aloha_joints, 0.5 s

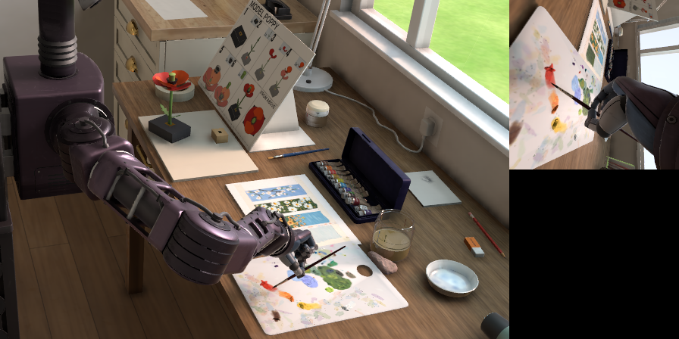R joints 97 76 -126 125 23 -29 16, 467 -254 62, 52 -29 -80, 50 87 1, 0, tips 15 31 91, 16 45 91, 6 37 58, -8 35 51, -18 34 46. Torso joints 571. Base. Camera -155 -1288 992, 37 78 -51, 92 -37 10
[1.701, 1.327, -2.196, 2.177, 0.408, -0.512, 0.285, 0.00, 0.015, 0.031, 0.091, 0.016, 0.045, 0.091, 0.006, 0.037, 0.058, -0.008, 0.035, 0.051, -0.018, 0.034, 0.046, 0.571, 0.000, 0.000, 0.000]

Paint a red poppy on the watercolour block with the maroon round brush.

[1.686, 1.326, -2.186, 2.193, 0.388, -0.530, 0.303, 0.01, 0.015, 0.033, 0.089, 0.017, 0.042, 0.090, 0.005, 0.037, 0.058, -0.008, 0.035, 0.051, -0.018, 0.034, 0.046, 0.571, 0.000, 0.000, 0.000]
